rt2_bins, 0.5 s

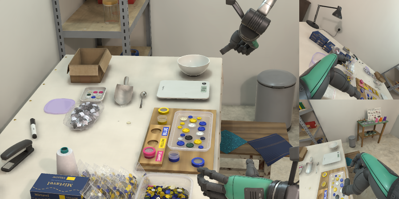R 350 -421 346, 54 -35 -76, -62 -78 -8, 25, tips 16 18 106, 16 73 108, 6 44 75, -10 40 66, -22 39 60. L 436 117 274, 22 -96 -19, -97 -23 3, 96, tips 15 12 123, 21 -106 124, 4 -106 125, -13 -107 122, -28 -104 102. Camera 596 999 912, 1 -89 -46, -100 1 -4

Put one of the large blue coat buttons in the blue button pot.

0 128 83 124 148 124 95 221 128 136 126 130 120 125 128 129 125 128 128 126 129 128 127 128 128 128 128 128 128 0 128 128 128 128 128 128 128 128 128 128 128 128 128 128 128
